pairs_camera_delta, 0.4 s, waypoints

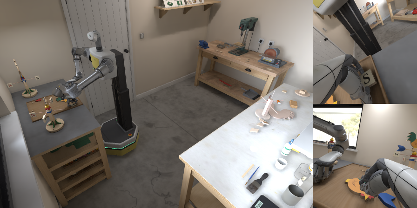R -1005 -158 2146, -1 100 -7, -70 -5 -71, 0, tips 18 45 134, 26 55 136, 7 53 135, -11 45 65. L -912 11 2028, 0 81 59, -67 43 -60, 23, tips 15 -23 122, 17 -78 123, 7 -47 77, -11 -44 69. Base. Camera 2081, 0 -81 -59

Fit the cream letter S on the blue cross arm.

R: position x=+0 y=+0 z=+0 rotation rx=+0.1 ry=-0.1 rz=+0.1 thumb thumb_x=+0 thumb_y=+2 thumb_z=+0 index index_x=-1 index_y=-3 index_z=-1 middle middle_x=+0 middle_y=+0 middle_z=+0 ring ring_x=+0 ring_y=+0 ring_z=-1 | L: position x=+1 y=-30 z=-23 grip=-15 thumb thumb_x=+0 thumb_y=-12 thumb_z=-2 index index_x=+1 index_y=+12 index_z=-3 middle middle_x=+0 middle_y=+0 middle_z=-6 ring ring_x=+0 ring_y=-1 ring_z=-6 | base forward=+0 left=+0 turn_left=+0.0
